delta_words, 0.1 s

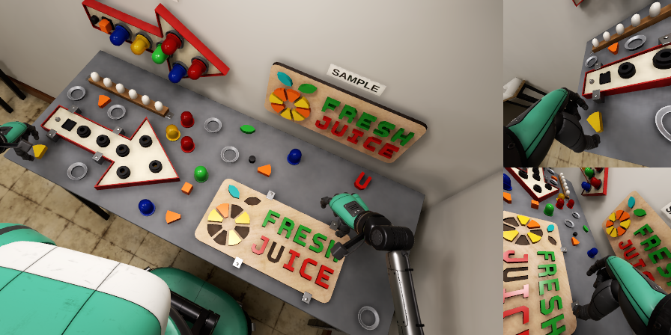R 262 819 226, 0 100 0, -39 0 92, 44, tips 15 6 125, 15 87 126, 7 43 74, -10 40 66, -21 39 60. L -597 916 458, -1 100 0, 5 0 -100, 36, tips 15 -12 124, 15 -82 125, 6 -44 74, -10 -40 66, -21 -39 60. Base. Camera 960, 6 91 41, 100 -7 0

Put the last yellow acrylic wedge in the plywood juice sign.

R right 4 up 3 ccw 1 open 1t500500500i500500500m500501499r500500500l500500500 L left 1 near 1 tipaway 0t500500500i500500500m500500500r500500500l500500500 B500500500
